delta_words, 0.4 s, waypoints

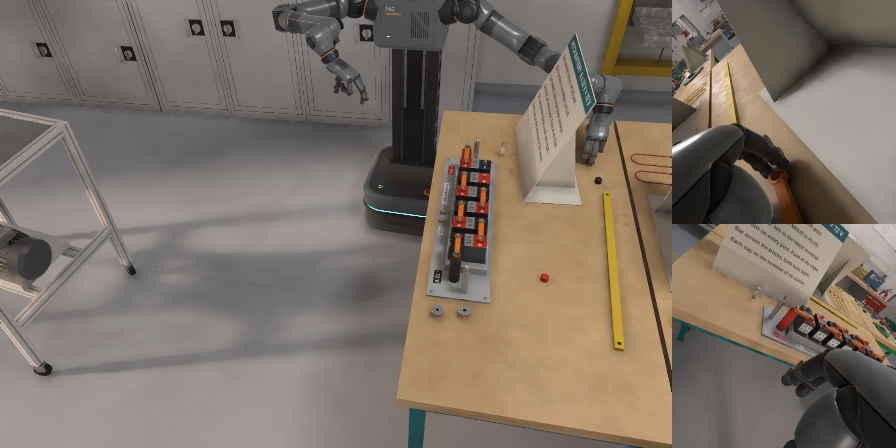R -24 1027 1750, 0 100 0, 81 0 -59, 96, tips 17 -13 122, 29 106 123, 6 107 124, -13 40 66. L 782 1213 1586, 0 100 0, 30 0 95, 80, tips 16 0 124, 28 -95 125, 6 -99 124, -13 -40 65. Base. Camera 1229, -5 68 73, 100 7 0

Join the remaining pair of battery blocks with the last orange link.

R near 1 tipaway 0t500501500i500500500m500500500r500500499 L right 2 up 4 away 1 tipaway 0 close 15t501483501i499510501m500506501r500500496 B500500500
